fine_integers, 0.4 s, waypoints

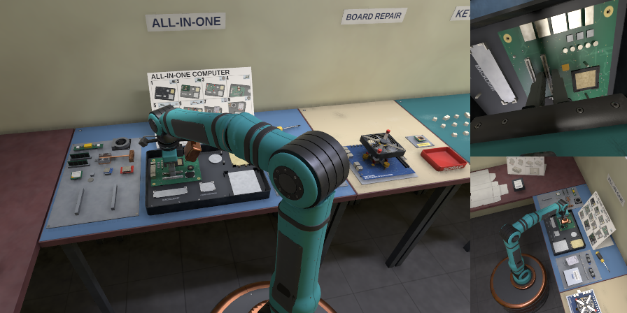R 517 360 22, 0 0 -100, 99 14 0, 13. Camera -293 213 786, 75 -8 -65, -7 -100 3
51739,35995,2158,20629,23694,13,1252

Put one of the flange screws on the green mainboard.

52169,34483,6695,20520,23779,-92,1852
